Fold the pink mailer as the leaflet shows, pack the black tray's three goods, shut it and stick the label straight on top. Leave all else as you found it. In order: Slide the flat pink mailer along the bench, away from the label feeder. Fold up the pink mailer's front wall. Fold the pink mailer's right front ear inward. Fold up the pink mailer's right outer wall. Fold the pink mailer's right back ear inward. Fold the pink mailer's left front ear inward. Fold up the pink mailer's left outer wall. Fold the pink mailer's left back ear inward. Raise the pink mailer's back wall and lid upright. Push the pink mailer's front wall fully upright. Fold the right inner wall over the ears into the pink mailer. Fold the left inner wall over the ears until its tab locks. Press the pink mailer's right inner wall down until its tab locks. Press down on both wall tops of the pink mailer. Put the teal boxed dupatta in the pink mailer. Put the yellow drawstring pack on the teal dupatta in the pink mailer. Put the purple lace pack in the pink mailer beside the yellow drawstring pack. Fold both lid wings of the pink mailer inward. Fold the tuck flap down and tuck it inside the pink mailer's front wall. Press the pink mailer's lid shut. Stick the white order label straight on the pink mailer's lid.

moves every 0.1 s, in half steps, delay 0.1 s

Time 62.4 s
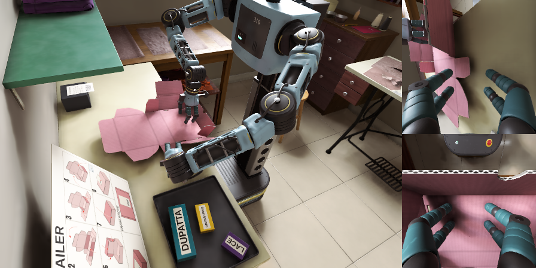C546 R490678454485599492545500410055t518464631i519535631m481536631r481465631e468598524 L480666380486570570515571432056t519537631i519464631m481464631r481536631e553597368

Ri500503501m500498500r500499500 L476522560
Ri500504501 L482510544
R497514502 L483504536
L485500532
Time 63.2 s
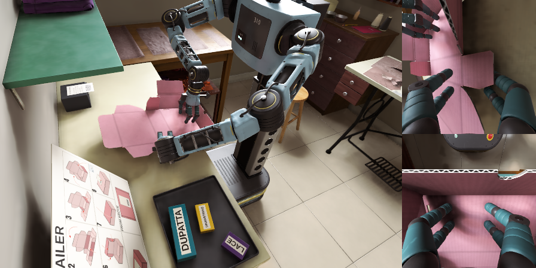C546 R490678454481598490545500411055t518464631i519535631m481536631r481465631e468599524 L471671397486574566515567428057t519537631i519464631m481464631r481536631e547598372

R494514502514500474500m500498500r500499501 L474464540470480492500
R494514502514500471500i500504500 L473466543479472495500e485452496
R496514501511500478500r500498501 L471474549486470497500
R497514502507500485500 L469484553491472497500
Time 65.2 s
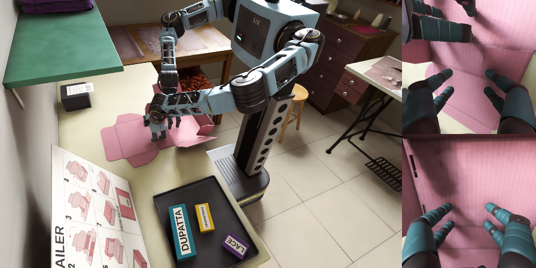C546 R472678443500600500544500410056t519464631i519536631m481535631r481464631e469597515 L457672419478590538547544423056t519536631i519464631m481464631r481536631e535588379

Rm500501500 L524458457466520482500
L532468434458514478500
Rm500502500 L542486435458506478500
Rt499501500 L552500452463500482500
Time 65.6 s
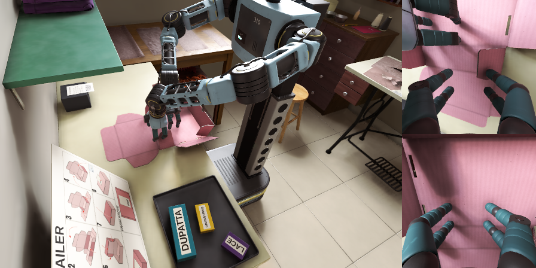C546 R472678443500600500544500410056t519463631i519536631m481535631r481463631e470598515 L461666413487596524542528414057t519537631i519464631m481464631r481536631e533581379

Rr500501500 L560506474470500484500t500499500
L563508489474500486500e502468499
Re503504498 L553506495480500489500e500472500
Rm500503501 L532504497488500493500
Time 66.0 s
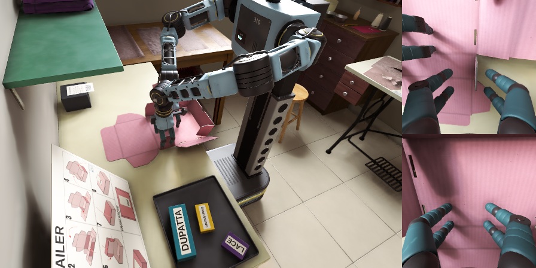C546 R472678443500600500543500410056t519464631i519536631m481535631r481463631e470598515 L471667406497600505543506410056t519536631i519464631m481464631r481536631e534575378

Rr500502500
Ri500499500
hold
hold
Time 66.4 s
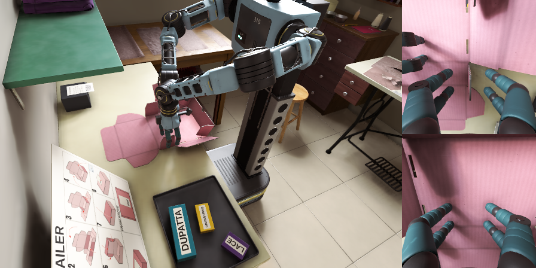C546 R472678443500600500543500410056t519464631i519536631m481535631r481463631e470597515 L475667406500600500543500410056t519536631i519464631m481464631r481536631e534573378

Ri500499501r500502501 Lt500492500i500508500m500512500r500488500
Rt500502500 Lm500514499r500487500
Rm500504501 Lt500494500m500516498r500484498
Lm500516497r500484497
Lm500515496r500485496
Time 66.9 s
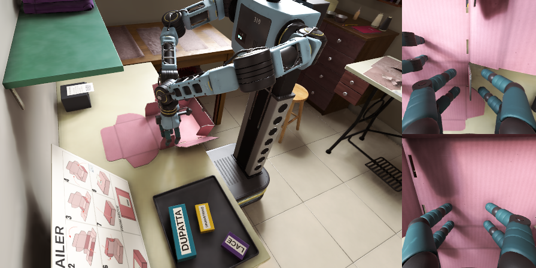C546 R472678443500600500543500410056t519464631i519536631m481535631r481464631e470597515 L475667406500600500543500410042t519529631i519471631m481477630r481523630e534573378

R501518502 Lm500514496r500487496
Rm500504501 Lm500512496r500488497
Rt500502501 Lm500511497r500489497
Lm500511497r500489497
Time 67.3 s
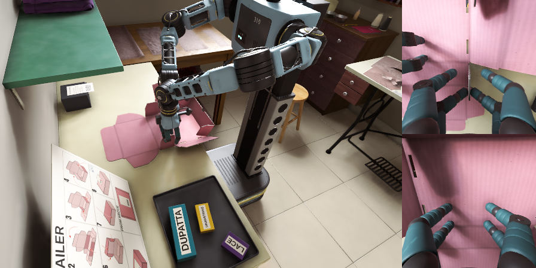C546 R472678443500600500543500410056t519464631i519536631m481535631r481464631e470597515 L475667406500600500543500410041t519529631i519472631m481492627r481509627e534573378

Lm500511496r500488496
Rr500502500 Lm500511495
Rt500501500i500498500m500505500 Lr500489495
hold
L500500500
L505496507
R501518502500498500500 L509490513500498500500
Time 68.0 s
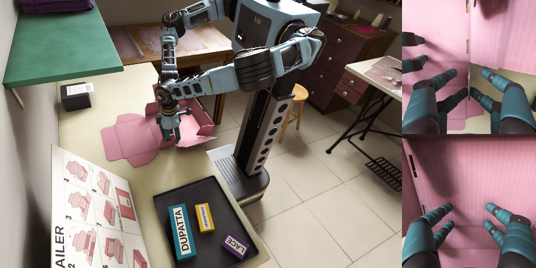C546 R472678443500600500543500410056t519464631i519537631m481536631r481464631e470597515 L475667406500600500543500410041t519529631i519472631m481493628r481508628e534573378

L520486518498498501500
Ri500497501m500505501 L527482518
L535484520
L541486521499500503500
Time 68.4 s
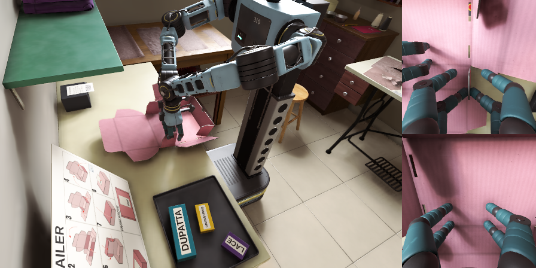C546 R472678443500600500544500410056t519464631i519537631m481536631r481464631e470597515 L478665408499600499544500410041t519529631i519472631m481493628r481508628e535570377

R501518502499500503500 L545490523e522496480
R501518502499500506500 L549494525499500503500e522502480
R503516501495500511500 L550502524498500501500
R504514502491500518500i500497500 L551508525499500503500
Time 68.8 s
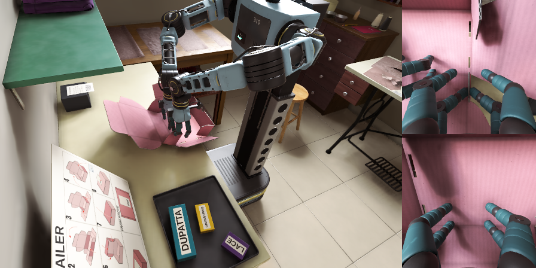C546 R472678443499600499544500410056t519464631i519536631m481537632r481465631e469597515 L485663412497600499544500410041t519529631i519472631m481493628r481508628e538569374

R503514505490500524500m500502500r500499500 L547516523
R503514505488500525500m500498500 L543520524498502501500e507512493
R503514505488500525500i500497501m500500499r500501500 L539526522498502501500e507528493
R501514504489500522500t500505500i500492500m500493499r500507499e499500506 L534528518498500501500e507530493
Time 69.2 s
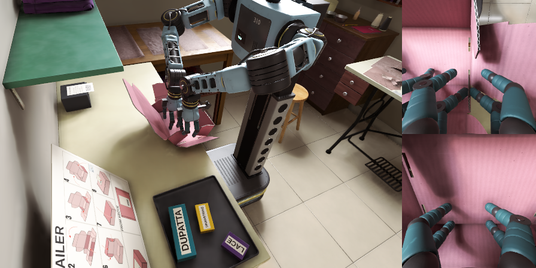C546 R473677443487599494544500410056t519463631i519536631m481539632r481465631e469597517 L493666416495600498544500410041t519529631i519472631m481493628r481508628e541569372

R501516504492500517500t500510499i500487498m500488498r500513498 L526528514
Rt500511499i500485498m500486498r500513498 L521524510
Rt500508499i500489499m500492499r500506499 L513518508500500500500
Rt500505500i500494500m500498500r500498500 L508510504
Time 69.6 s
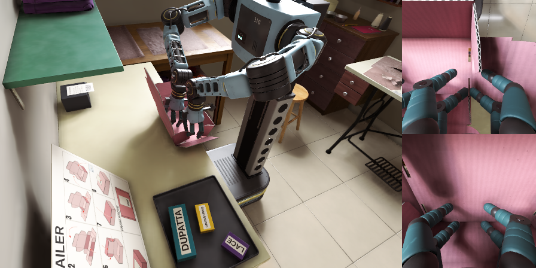C546 R473677443479597490544500410050t519466630i519532630m481528630r481476630e468596518 L497670418494600497544500410041t519529631i519472631m481493628r481508628e541573371

Rt500501501i500498501m500502501r500494501
Ri500500501m500504501r500493501
Rt500500501i500501501m500505501r500494501
R501510504t500499501i500502502r500495501
